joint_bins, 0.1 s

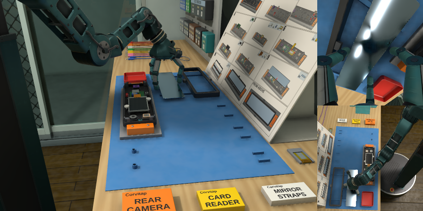R joints -83 32 77 -31 -83 -131, 200 500 21, 0 -1 -100, -86 -50 1, 107, tips 0 -62 152, 54 31 153, -54 31 153. Torso joints 639. Base. Camera 594 -423 370, -37 83 -41, 92 40 -2

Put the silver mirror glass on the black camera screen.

128 128 128 128 128 128 184 128 130 128 127 128 128 129 128 128 128 128 128 128
